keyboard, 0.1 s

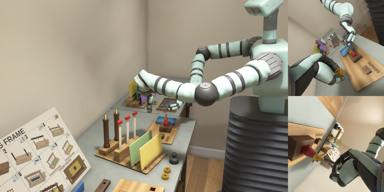R 116 556 1387, -94 33 4, -4 0 -100, 0, tips 15 32 90, 17 43 91, 6 37 55. L 28 525 1292, 0 100 0, -13 0 -99, 16, tips 13 -25 105, 17 -55 106, 3 -53 105. Base. Camera 695, 0 33 94, 100 0 0

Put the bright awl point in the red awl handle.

R> f1 L> x15
